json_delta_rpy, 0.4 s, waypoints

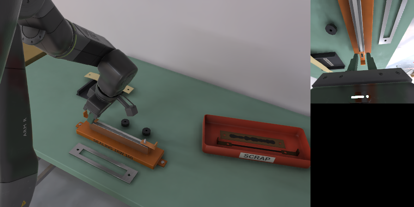R 378 -287 73, 36 23 -90, -55 84 0, 24. Camera -251 -117 666, 66 -40 -64, -48 -88 6

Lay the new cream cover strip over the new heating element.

{"arm": {"position": {"x": 0.6, "y": 0.3, "z": 4.5}, "rotation": {"roll": 0.0, "pitch": 0.0, "yaw": 0.5}, "grip": 0.09}}
